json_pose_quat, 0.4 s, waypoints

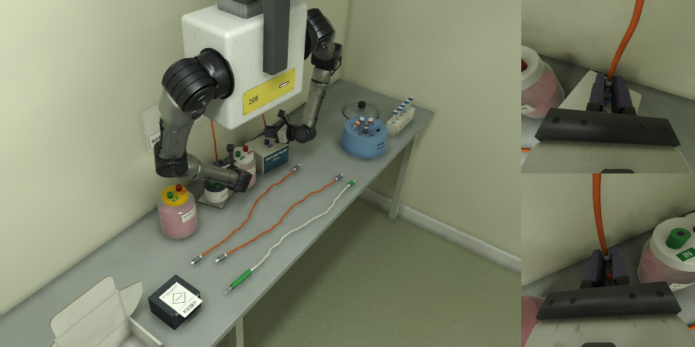R -252 87 955, -94 24 -26, 25 97 0, 15. L -262 379 970, -93 -26 -26, -27 96 0, 15. Base. Camera 863 -844 2086, -54 56 -63, 72 69 1
{"right": {"position": [-0.252, 0.087, 0.955], "rotation": [0.604, -0.099, -0.787, -0.077], "gripper": 0.015}, "left": {"position": [-0.262, 0.379, 0.970], "rotation": [0.603, 0.111, -0.786, 0.083], "gripper": 0.015}, "base": [0.000, 0.000, 0.000]}

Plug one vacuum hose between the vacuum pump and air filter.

{"right": {"position": [-0.253, 0.084, 0.935], "gripper": 0.000}, "left": {"position": [-0.261, 0.384, 0.952], "rotation": [0.603, 0.110, -0.786, 0.082], "gripper": 0.000}}
